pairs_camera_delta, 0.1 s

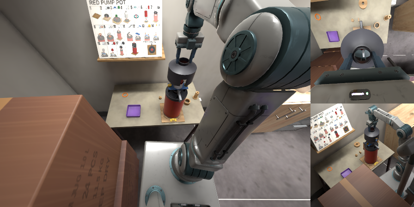R 148 -223 535, 0 59 81, 100 -4 4, 58. Base. Head 2 54. Camera 1513, 0 -58 -81

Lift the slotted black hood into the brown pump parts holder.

position x=+7 y=-20 z=-15 grip=-12 | base forward=+0 left=+0 turn_left=+0.0
